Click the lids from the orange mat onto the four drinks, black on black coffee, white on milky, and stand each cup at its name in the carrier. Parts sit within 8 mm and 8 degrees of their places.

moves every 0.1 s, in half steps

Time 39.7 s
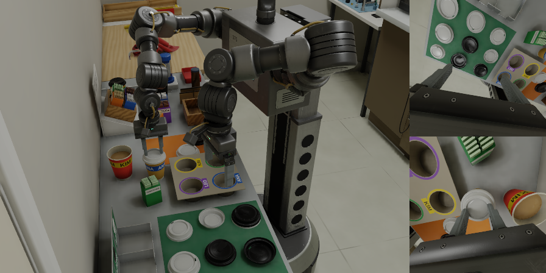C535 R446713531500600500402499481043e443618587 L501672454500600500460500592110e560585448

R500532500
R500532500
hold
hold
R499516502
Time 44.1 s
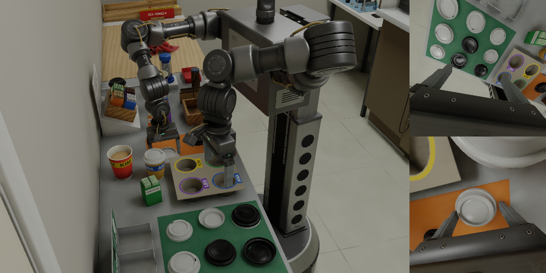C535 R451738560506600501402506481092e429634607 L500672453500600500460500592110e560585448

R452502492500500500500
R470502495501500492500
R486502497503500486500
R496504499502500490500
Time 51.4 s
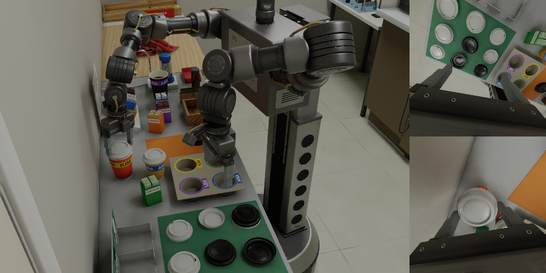C535 R416710534492599490563513577086e434624598 L500672453500600500460500592110e560585448

R502512501499500502510
hold
R500502500500500500500
hold
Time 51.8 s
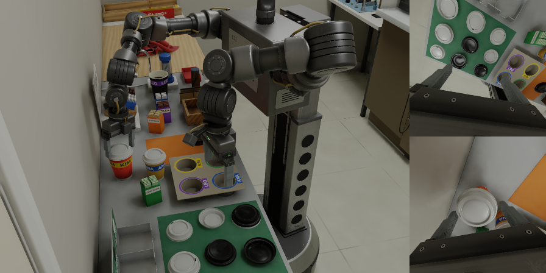C535 R416712534491599489562514577096e434625598 L500672453500600500460500592110e560585448

hold
hold
R502490501
R499480502503500499500
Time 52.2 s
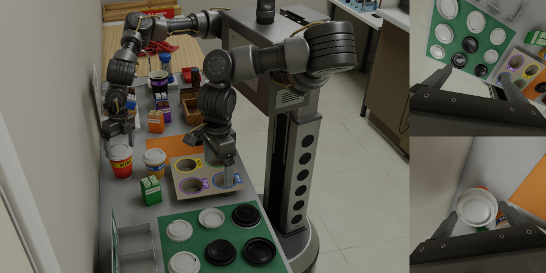C535 R416712534492599490562513577096e434625598 L500672453500600500460500592110e560585448

R496476500513500490500
R494480498522500483500
R498486495516500487500
R500492496
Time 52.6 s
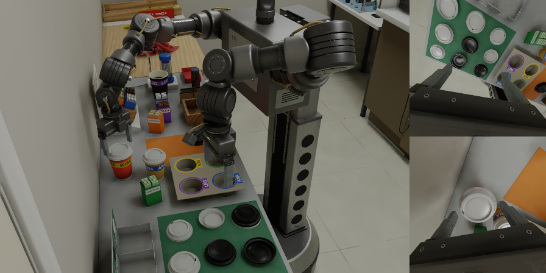C535 R415708533500600499563500578096e441624588 L500672453500600500460500592110e560585448

hold
R499498504500502500460
R499500504500502500460
R500500500500500500460
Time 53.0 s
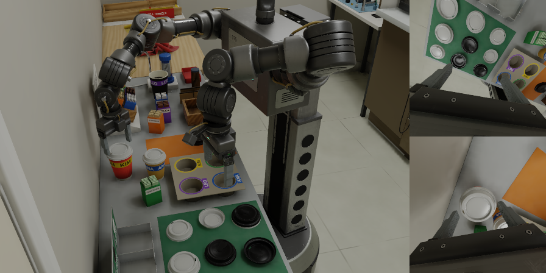C535 R415707534500600500564500577082e442624587 L500672454500600500460500592110e560585448

R501500498500500500472
hold
hold
R499500502
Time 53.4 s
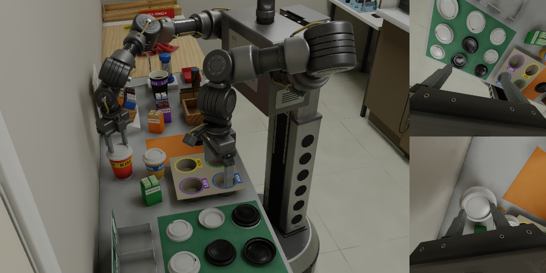C535 R415707533500600500563500577054e442624587 L500672453500600500460500592110e560585448

R500506500
R500512500
R500518500
R499518502
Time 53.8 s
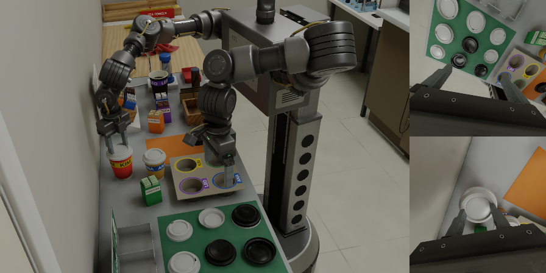C535 R415708533500600500563500577054e442625587 L500672453500600500460500592110e560585448

R499526502
R499532502
R500534500
hold
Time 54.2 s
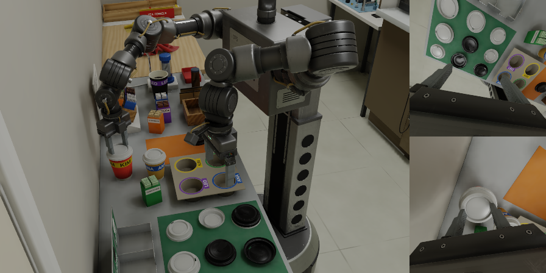C535 R415709533500600500564501577054e442625587 L501672454500600500460500592110e560585448

hold
R500516500
R501496503500498500500
R506468511500494500500e491460522
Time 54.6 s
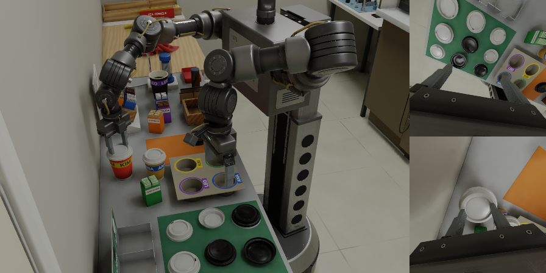C535 R415709533500600500563500577054e441625588 L500672453500600500460500592110e560585448

R518442526500488500538e487432540
R542444553499476502500e469430574
R561468575497466501500e454448600
R561492580497464501500e458468597
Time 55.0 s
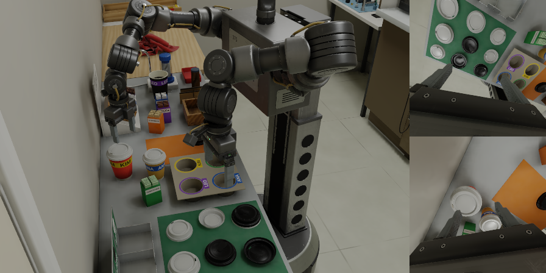C535 R422700542499600499551501586083e436613601 L501672453500600500460500592110e560585448

R550506569498470499500
R536516546498478499500
R522520526499486497500
R511516511501494498500
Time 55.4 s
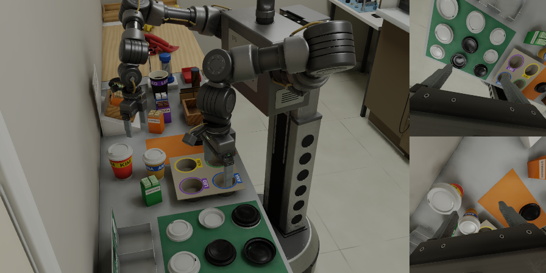C535 R430702553499600497536503593092e431611612 L500672453500600500460500592110e560585448

hold
hold
hold
R502500501
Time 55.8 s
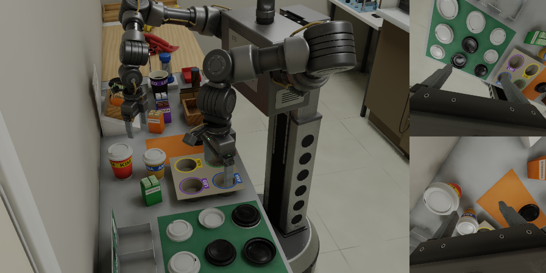C535 R430703553499600498536502593092e431612612 L500672453500600500460500592110e560585448

B497500500
B487500500
B472500500
B458500500
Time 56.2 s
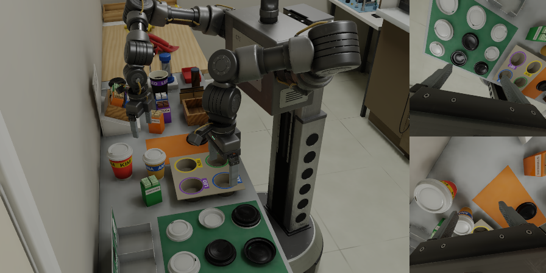C535 R437704556500600498536502593092e436612615 L506673456501600500460500592110e565585450

B448500501
B444500501
B445500501
B452500500
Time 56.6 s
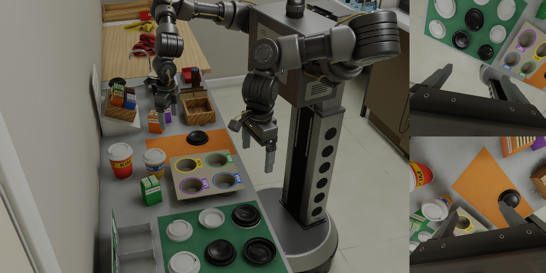C535 R460702566499600498536502593092e457612624 L530672466500600500460500592110e586585459

B462500500
B477500500
hold
hold
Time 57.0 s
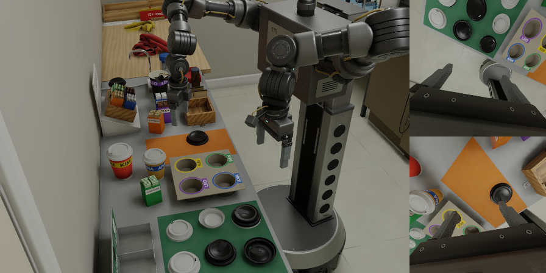C535 R468702569499600498536503593092e468612628 L538672470499600500460500592110e597585464

hold
hold
hold
hold
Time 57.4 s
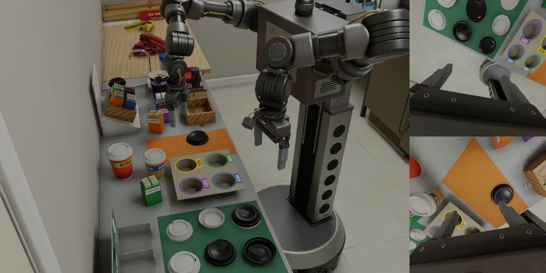C535 R467703569499600498536502593092e467612628 L537672469500600500460500592110e596585464

hold
hold
hold
hold
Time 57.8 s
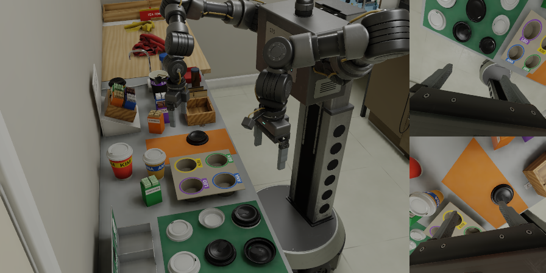C535 R467703569499600498536502593092e468612628 L536672469500600500460500592110e596585464

hold
R509504510500496500500
R518512520500490500500
R529522535497482501500
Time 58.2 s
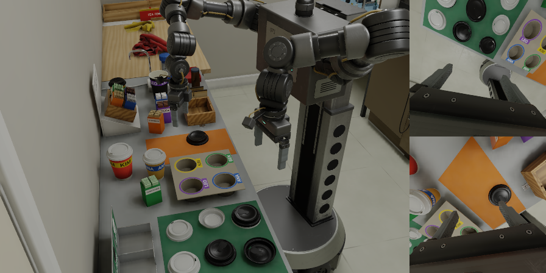C535 R470704572499600498532502595092e467612630 L536672469500600500460500592110e596585464

R536530546497478501500
R545542556497472501500
R548550558498472499500
R546552552498474499500
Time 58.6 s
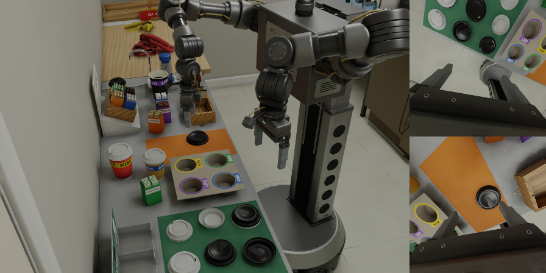C535 R479713582499600496514504599092e463617637 L537672469500600500460500592110e596585463

R537550542498478499500
R525544529498484499500
R516540519500490500500e495524502
R508534512
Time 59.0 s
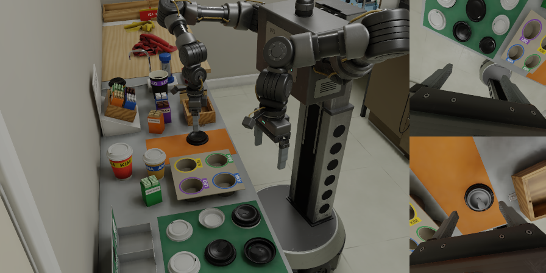C535 R483722588500600495503505600092e461623640 L536672469500600500460500592110e596585464

R503528503
R500522500
R500518500
R500510500
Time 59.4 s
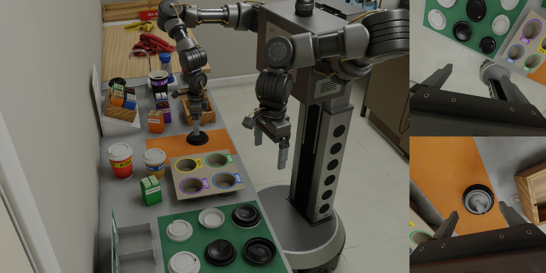C535 R483726588500600495503505600092e461627639 L536672469500600500460500592110e596585464

R500506500
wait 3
R500500500
hold
hold
R500514500
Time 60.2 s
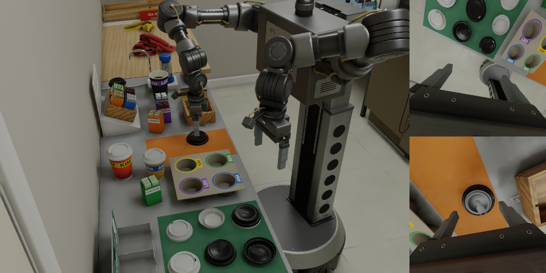C535 R483727588500600495504505600092e461627639 L536672469500600500460500592110e596585464

R500528500
R500544500
R498548499
R500542500
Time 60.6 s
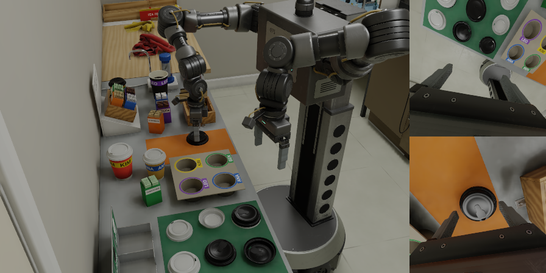C535 R483735588500600495503505600092e461634638 L536672469500600500460500592110e596585464

R501528503
R500512517
R501504530498500499500
R501498526489500500500
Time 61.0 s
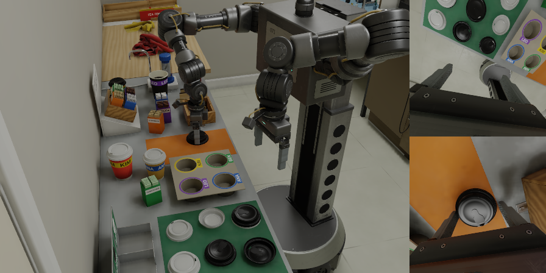C535 R483738590500600494503506600092e460637641 L537672469500600500460500592110e596585464

R501498515485500501500e490504552
R500502504487500501500e495502530
R500506500
hold
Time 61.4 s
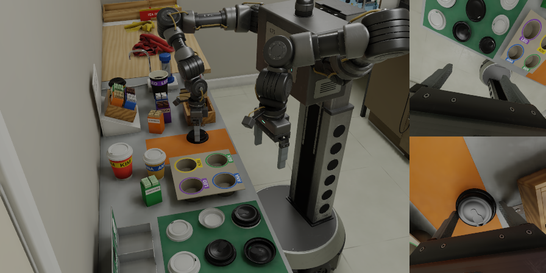C535 R483738592499599486503514599092e459637647 L536672470500600500460500592110e596585464

hold
R500506500498500499497
hold
hold
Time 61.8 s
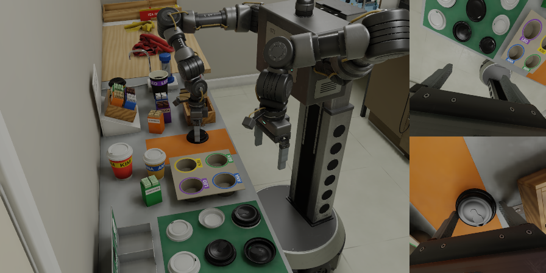C535 R483738593499599487503513599090e459637647 L537672469500600500460500592110e596585464

R501506498498500499497
hold
R499506497498500499497
hold
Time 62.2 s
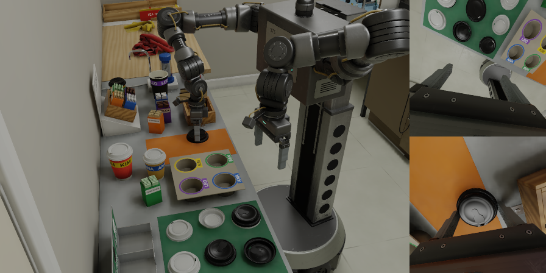C535 R483738593500599487503513599086e459637647 L537672469500600500460500592110e596585464

R501506498498500499497
R501504498
R501500498
R501494498
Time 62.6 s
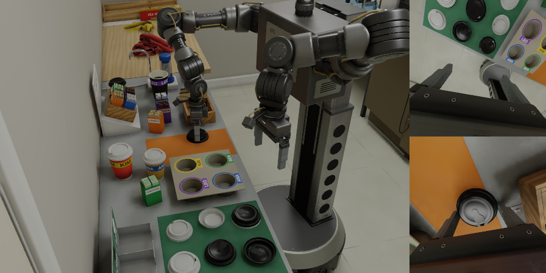C535 R483738592500599487503513599086e459637647 L536672469500600500460500592110e596585464

R501486498
R500476500
R500470500
R498468499
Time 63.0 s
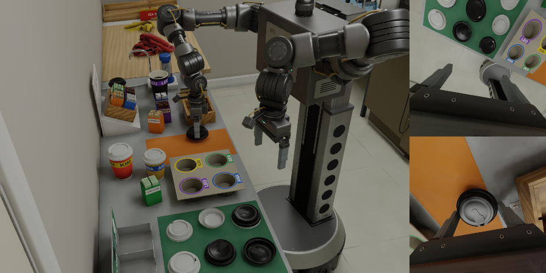C535 R483733592500599486503514599086e459634648 L536672469500600500460500592110e596585464

R500470500
R500478500
R500488500
hold
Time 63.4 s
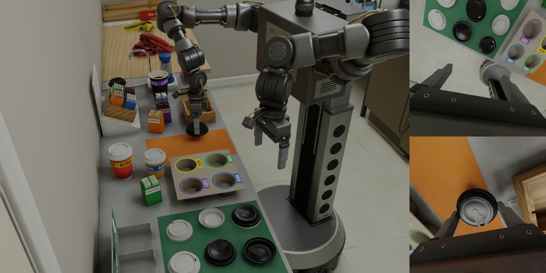C535 R483729592500599486503514599086e459631649 L536672469500600500460500592110e596585464

hold
R494486510
R488468525
R477452547
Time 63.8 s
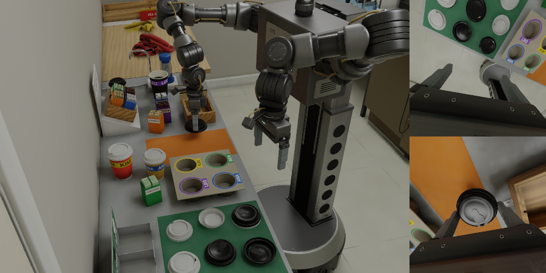C535 R482725595500599486503514599086e459628652 L536672469500600500460500592110e596585464

R469444567
R458442591e511452609
R450444607e520456630
R444448616e530464643
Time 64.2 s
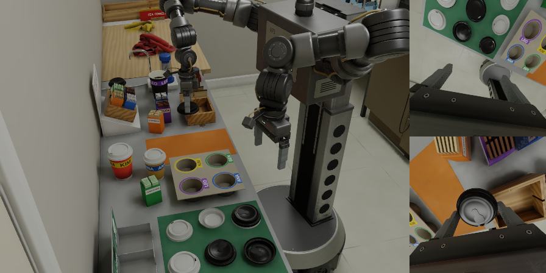C535 R473714614500599486503514599086e461619674 L536672469500600500460500592110e596585463

R443450619
R443450619
R443452617502500501500
R443454619
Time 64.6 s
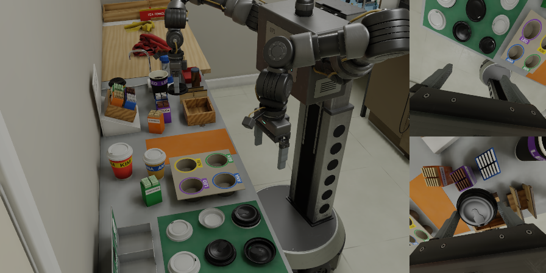C535 R462704638500599486503514599086e470616702 L536672469500600500460500592110e596585463

R442458621e561498601
R442462621e559500585
R441464619
R448470606
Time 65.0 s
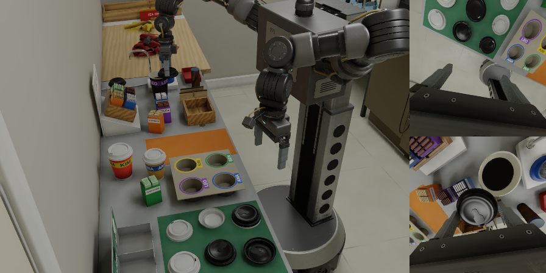C535 R451696662500599486503514599086e482617721 L536672469500600500460500592110e596585464

R457478588
R469486563
R478492541
R488496519
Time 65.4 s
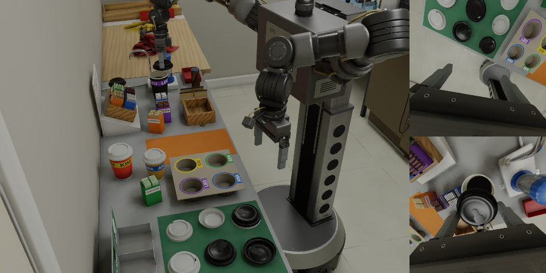C535 R445694674500599486503514599086e487619726 L536672469500600500460500592110e596585464

hold
hold
R500498500
hold
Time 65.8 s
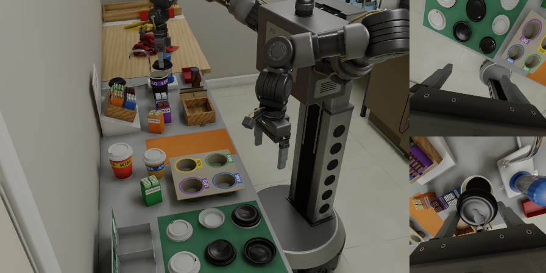C535 R445694674499599487503513599086e487619726 L536672469500600500460500592110e596585464

hold
R500500500
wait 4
R491510501
R483522500
R472538500
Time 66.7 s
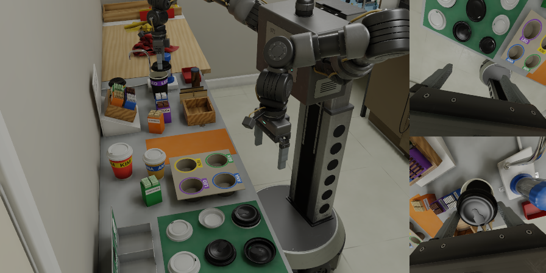C535 R443696674500599487503513599086e486619726 L537672469500600500460500592110e596585464

R470544499
R478540500
R491530501
R500520500
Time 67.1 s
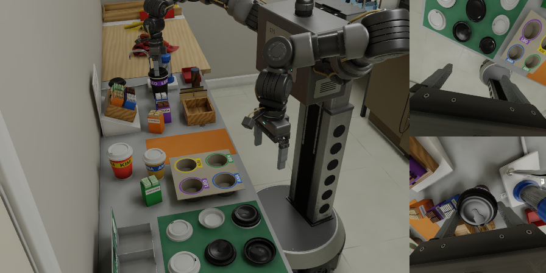C535 R439704674500599487503513599086e483622723 L536672469500600500460500592110e596585464

R502512501500500500510
hold
hold
hold
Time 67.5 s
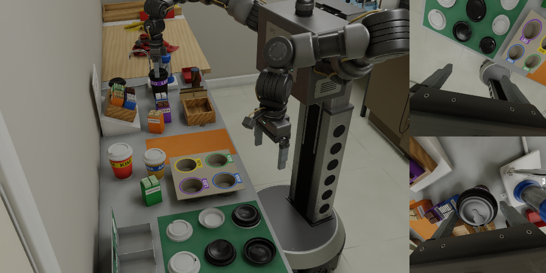C535 R439705674500599487503513599096e483622723 L536672469500600500460500592110e596585464

hold
hold
hold
hold
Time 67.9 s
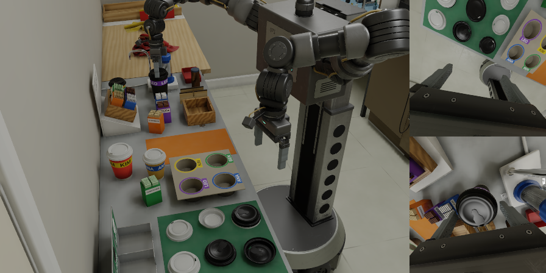C535 R439705674500599487503513599096e483622723 L537672469500600500460500592110e596585464

R500490500
R500480500502500501500e501482496
R499474497514500501500
R498478493526500499500
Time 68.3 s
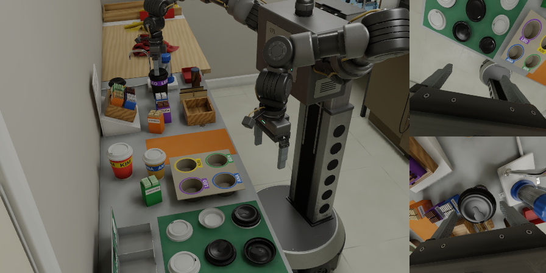C535 R439701674499600493503507600096e483619722 L537672470500600500460500592110e596585464

R498486493522500500500
hold
hold
R501500503500500500460
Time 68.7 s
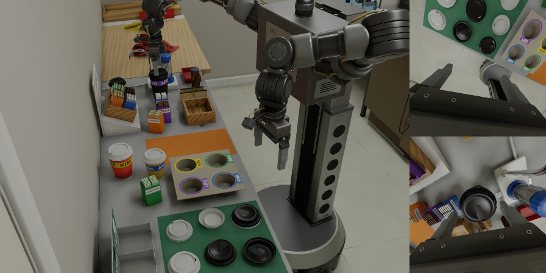C535 R439700674499600500503500600096e479616716 L536672469500600500460500592110e596585464

R502500501500500500460
R501500498500500500460
R501500498500500500473
hold
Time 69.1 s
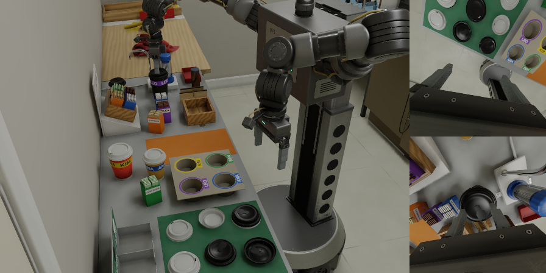C535 R439700673499600500503500600054e479616716 L536672469500600500460500592110e596585464

hold
hold
R500506500
R501512498501500498500
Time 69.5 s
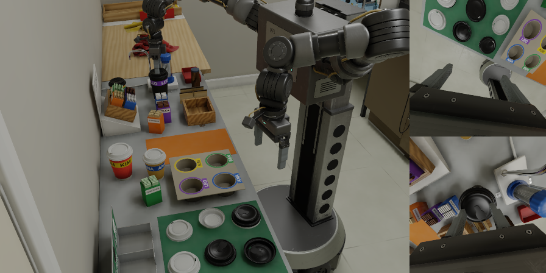C535 R439701674499600500503500600054e479616716 L536672469500600500460500592110e596585464

R500516500
R500520500
R500528500
R500534500
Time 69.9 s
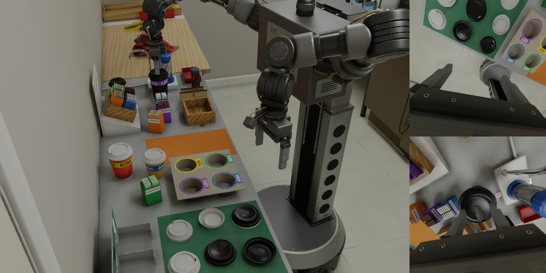C535 R439701673499600500503500600054e479617716 L537672469500600500460500592110e596585463

hold
R499534502
hold
hold
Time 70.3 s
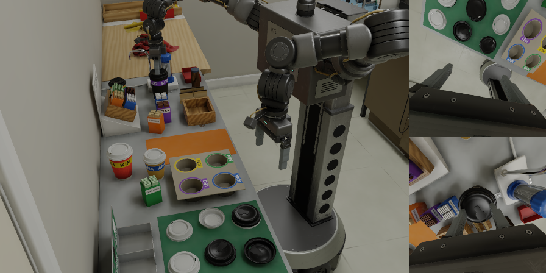C535 R439701673499600500503500600054e479617716 L537672469500600500460500592110e596585463

R499524502
R500512500
R500494500
R500476500498500499540
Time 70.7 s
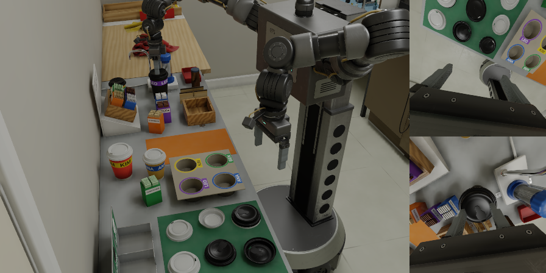C535 R439701673500600500503500600054e479617716 L536672469500600500460500592110e596585464

R500468500500500500540
R503472499500500500540
R501484498500500500540
R498494499500500500529
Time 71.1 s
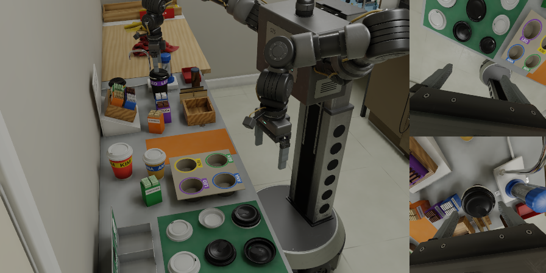C535 R439696673500600500503500600096e479615716 L537672469500600500460500592110e596585464

hold
hold
R502500501
hold
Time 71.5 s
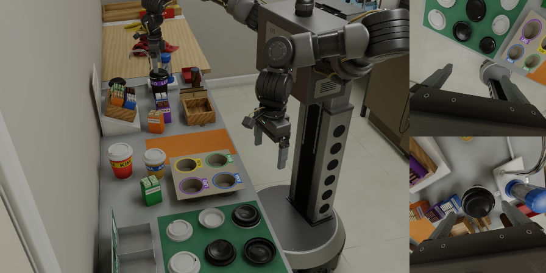C535 R439696673500600500503500600104e479615716 L536672469500600500460500592110e596585464

hold
hold
R502516501
R504534500
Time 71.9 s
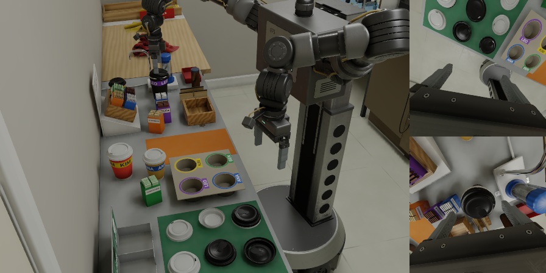C535 R439698673500600500503500600104e479615716 L536672469500600500460500592110e596585464

R504554500
R503564499e492524499
R502554501e493520497
R500532500e496510499
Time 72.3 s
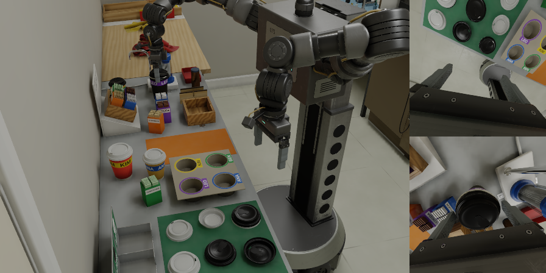C535 R439709673500600500503500600104e478620716 L536672469500600500460500592110e596585464

R500514500
hold
hold
R500500500500500500497
R500500500500500500497
